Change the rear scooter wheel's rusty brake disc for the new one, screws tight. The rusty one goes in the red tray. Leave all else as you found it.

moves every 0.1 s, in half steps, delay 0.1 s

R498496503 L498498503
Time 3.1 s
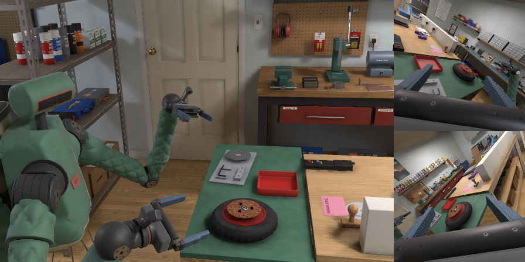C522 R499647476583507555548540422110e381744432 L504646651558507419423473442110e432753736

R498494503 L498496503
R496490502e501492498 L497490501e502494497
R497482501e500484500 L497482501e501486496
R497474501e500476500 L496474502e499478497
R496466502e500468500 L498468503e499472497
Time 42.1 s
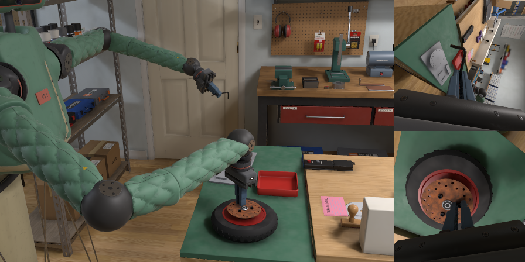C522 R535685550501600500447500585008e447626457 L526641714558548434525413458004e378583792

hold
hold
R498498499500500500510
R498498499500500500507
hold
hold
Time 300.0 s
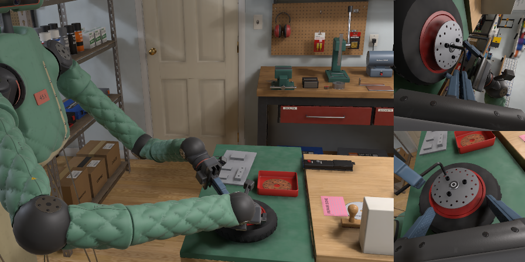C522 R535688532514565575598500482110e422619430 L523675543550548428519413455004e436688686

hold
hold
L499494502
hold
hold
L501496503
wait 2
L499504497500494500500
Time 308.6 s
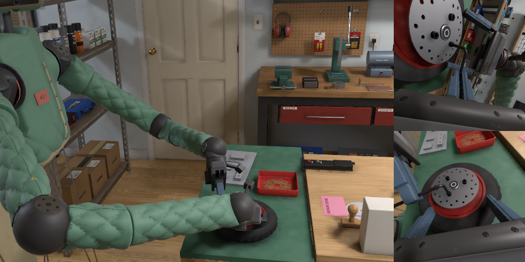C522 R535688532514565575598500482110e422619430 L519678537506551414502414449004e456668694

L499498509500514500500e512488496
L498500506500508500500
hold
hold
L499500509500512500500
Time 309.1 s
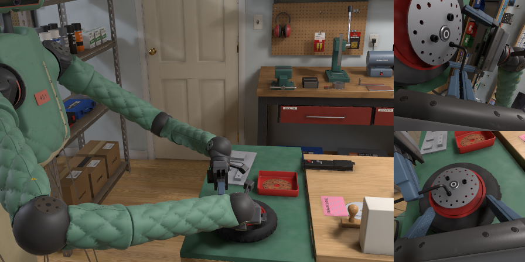C522 R535688532514565575598500482110e422619430 L519678538499550414498414450004e458666694

L500500514499522502500
L501500517501526503500
L501500520503526499500
L503500521501526498500
L504498522500528500500
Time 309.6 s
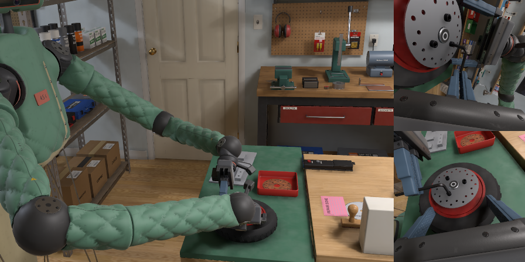C522 R535688532514565575598500481110e422619430 L519678541481550415488413452004e459664692

L508498524501528498500
L509498523501524498500
L507498519501514498500
hold
hold
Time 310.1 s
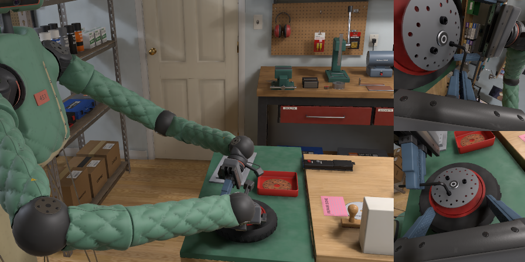C522 R535688532514565575598500481110e422619430 L519678543464549420480413456004e463662688

L507498514503506499500
L506498516505512503500
hold
hold
hold
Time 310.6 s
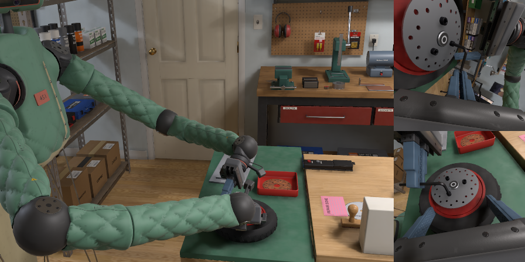C522 R535688532514565575598500482110e422619430 L519678544459549423479413455004e464660686

L506500516502506501500
L508498517503512502500
hold
L507500514501504498500
hold
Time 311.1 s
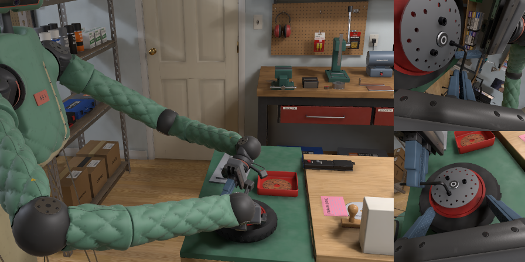C522 R535688532514565575598500481110e422619430 L519678544454549426478413457004e466659684

hold
L504498508503494499500
L502496501504490501500
L498496496503488502500
L496496492503488502500
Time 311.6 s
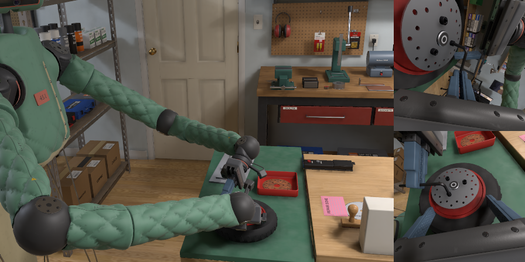C522 R535688532514565575598500482110e422619430 L519678544456549425480413455004e465660684

L496496492502490501500
L498494496
L498488499500500500500
L500484500500498500500
L506484499500486500500
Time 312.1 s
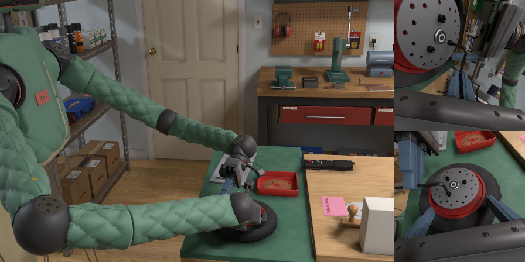C522 R535688532514565575598500482110e422619430 L519676542461550423484413453004e465659686

L514486497500472500500
L523488494501466498500
L528492490503466499500
L530496491503464499500
L526500493503464499500
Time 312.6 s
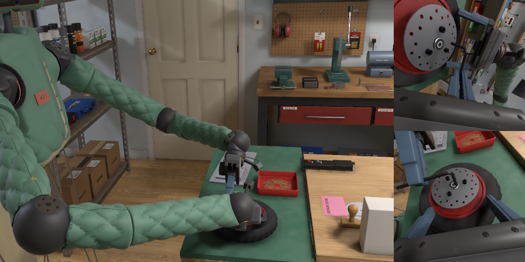C522 R535688532514565575598500482110e422619430 L526674540485552416499415448004e464659691

L519500496503466499500
L516500498501468498500
L507500500500480500500
hold
hold
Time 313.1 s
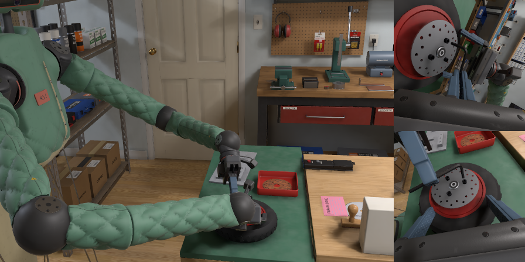C522 R535688532514565575598500482110e422619430 L529674539504553415510415448004e463659694

L501504498498492499500
L502510494497484498500
L501510496497488498500
L498506499
L499504502
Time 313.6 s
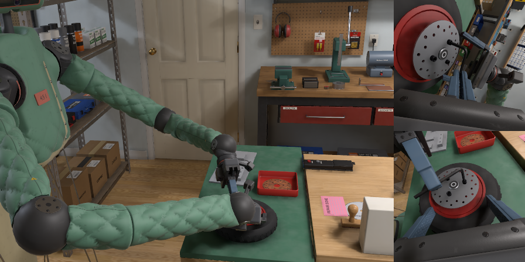C522 R535688532514565575598500482110e422619430 L529676538511551415513414450004e461661694

L498504503500504500500
L498504506500510500500
L496502509500514500500
L498502511500516500500
L499500509500514500500
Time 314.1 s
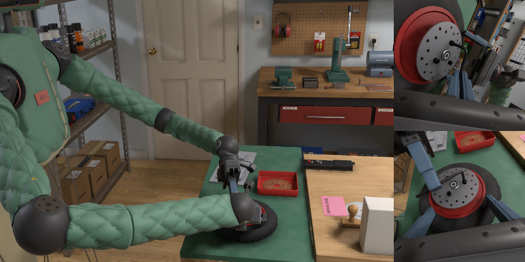C522 R535688532514565575598500482110e422619430 L529678539504551414509414450004e462661694

L498498506502508501500
hold
L501500503500500500500
hold
hold
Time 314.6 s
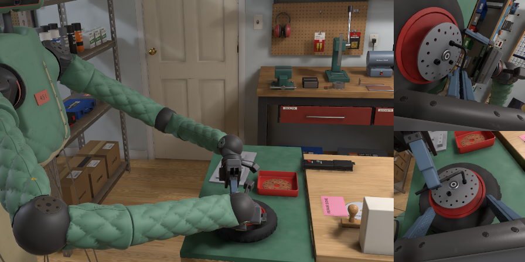C522 R535688532514565575598500482110e422619430 L529678540500551414506414449004e462660694

L499500509500512500500
L499500516498524499500
L499500519497526501500
L501500520500526500500
L501500520501526498500
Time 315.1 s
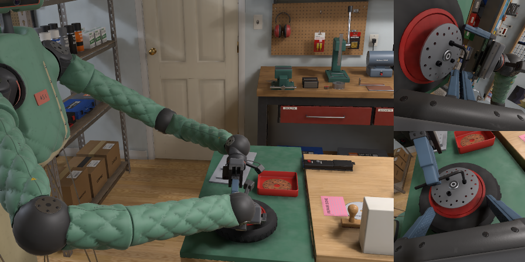C522 R535688532514565575598500481110e422619430 L529678542485549414498413451004e463661692

L502500523501526498500
L503500524503526499500
L505500525503526499500
L506498521501516498500
hold
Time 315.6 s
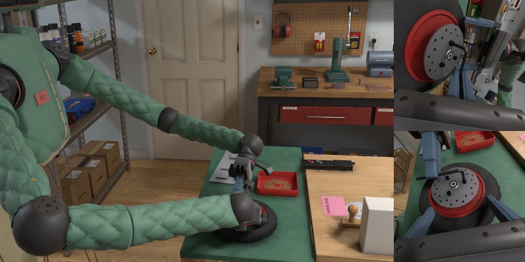C522 R535688532514565575598500481110e422619430 L529678545465549420486413453004e466658686

hold
L504500515502506501500
L505498518502510501500
L504498515503508499500
hold
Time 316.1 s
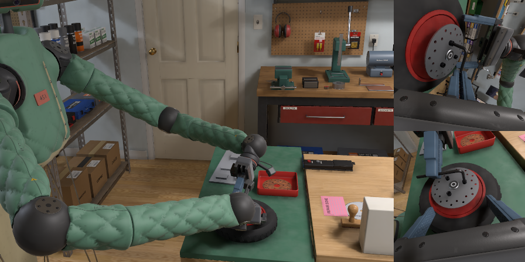C522 R535688532514565575598500481110e422619430 L529678546461549422484413454004e467657685

hold
L504500515503506499500
L506500516502512501500
L506500516502510501500
hold
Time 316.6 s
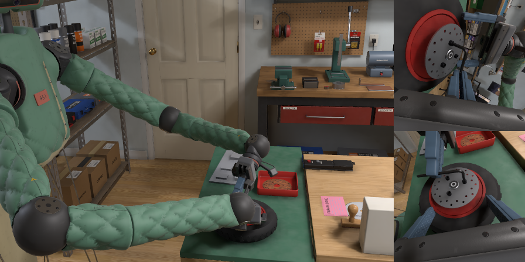C522 R535688532514565575598500481110e422619430 L529678546455549425482413454004e469656682

hold
hold
L506500516503506499500
L507498519503510502500
hold
hold
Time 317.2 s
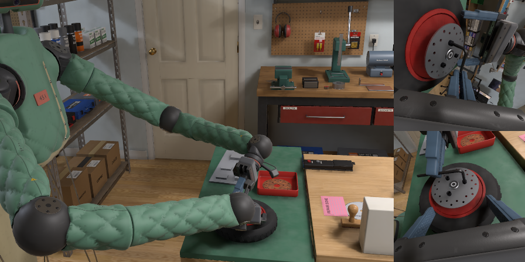C522 R535688532514565575598500481110e422619430 L529677547452548427481413455004e470655680

hold
L505498511503496499500
L502498504503490499500
L501498498502486501500
L501496496502486501500
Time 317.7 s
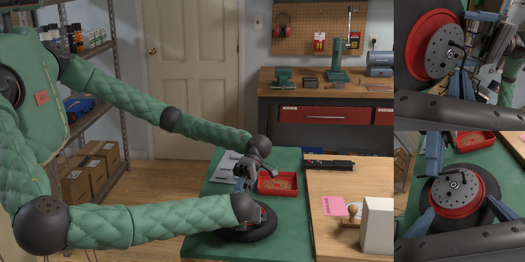C522 R535688532514565575598500482110e422619430 L529677546454549426484413453004e469655681

L499496497502490501500
hold
L500490500
R493530503 L499482502
R492522504 L498474506
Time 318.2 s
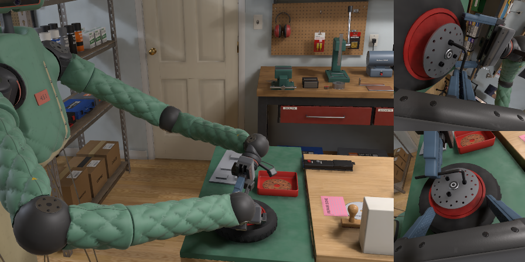C522 R536688532514565575598500482110e422619430 L529676545458549424487414451004e469655683

R492510504 L497472515499500497500
R492498504 L495472530502504494500
R493482503 L491474547506510487500
R495460497e509480501 L488480562510518481500
R493442486e503474495 L485488569514522476500
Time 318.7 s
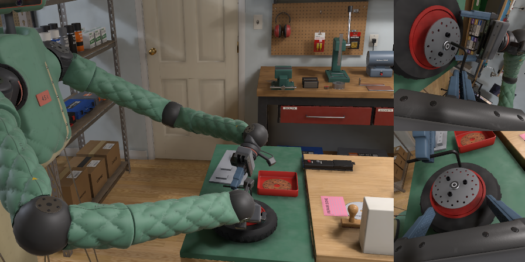C522 R535686532514566573598500482110e421617429 L529670552458554427479416450004e470652689

R489434466e492476487 L486496575515522474500
R487432451e481480482 L489502574516522472500
R488442446500498500500e481484485 L491506571516524472500
R490456450e488486489 L491510571515524474500
R493468460500500500500 L495512573515522474500
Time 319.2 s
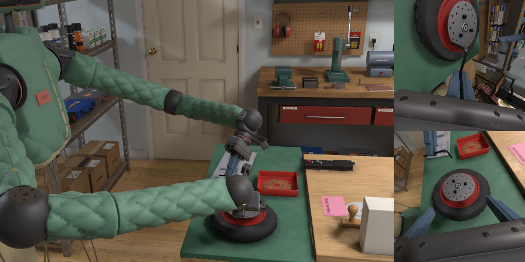C522 R532670520514567573598500482110e415609423 L525671572461574445448433447004e471642702

R494476472 L494512575516522472500
R494486487 L494512575516524472500
L492512574515524474500
L492514574515522474500
L494514570515522474500
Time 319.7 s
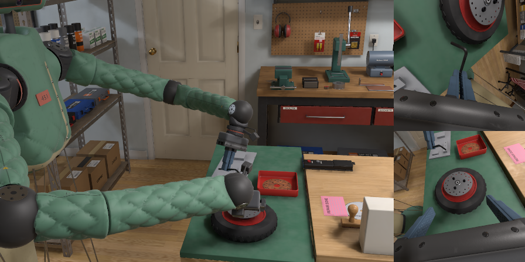C522 R532666515514567573598500482110e411606420 L524675592472589465423457453004e469634715

L497514570514522471500
L495518569514522471500
L494518570515522474500
L495518569515522474500
L497520570516522472500
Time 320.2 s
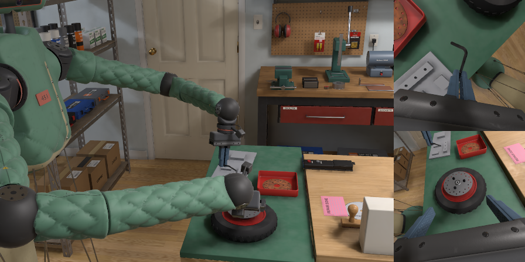C522 R532666515514567573598500482110e411606420 L523680612494598483406489469004e462627731

L496522567515522474500
L497520565515522474500
L497522563515522474500
L497522558516522472500
L499522552516522472500
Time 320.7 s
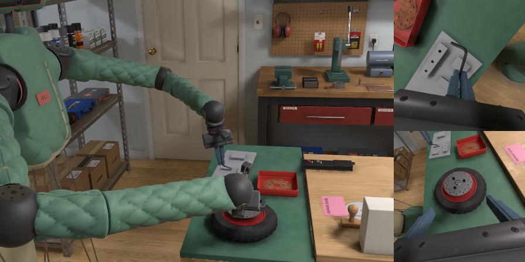C522 R532666515514567573598500482110e411606420 L523686628515599496402514487004e456624741

L499522545514522471500
L500520536513522473500
L501518527515522474500
L503518521516522472500
L504514512514524471500
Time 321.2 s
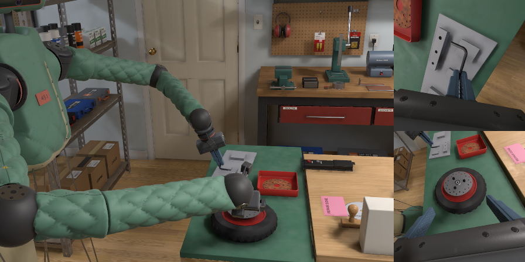C522 R532666515514567573598500482110e411606420 L523692638540592504409539512004e449623749

L503508507514522476500
L502502504508512484500
hold
hold
hold
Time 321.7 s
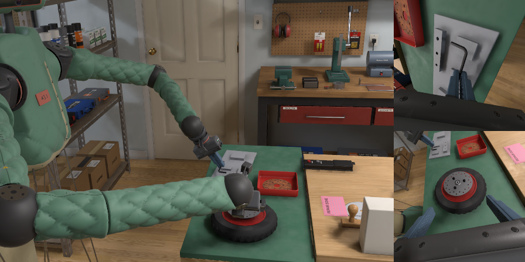C522 R532666515514567573598500482110e411606420 L524694639554584505418551526004e447624751

hold
hold
R498496503
hold
R498496503
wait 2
L496506502
L496514502
L498514503
L498510503499500502500
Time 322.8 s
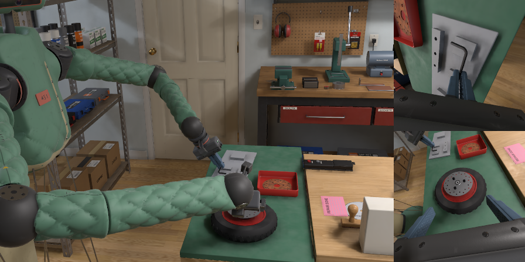C522 R532666515514567573598500482110e411606420 L524696639554584505418551526004e447624751

L499506502
L499502502
hold
hold
L500496500500500500510
L502496501500500500508
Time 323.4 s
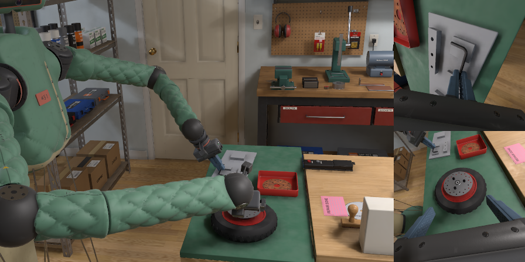C522 R532666515514567573598500482110e411606420 L524698639553585505417550526004e447625751

L499492502
L494490501
L490486501
L486478500
L478462500
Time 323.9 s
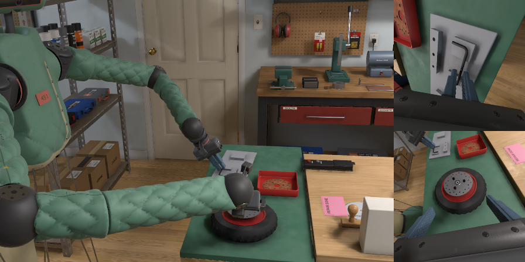C522 R532666515514567573598500482110e411606420 L524696639553585505417550526012e447625751

L472448498500500500540e505480503
L467430500500500500540e506472506
L463422497500500500540e506472506
L468424498500500500540e505476503
L476438501500500500540e504482501
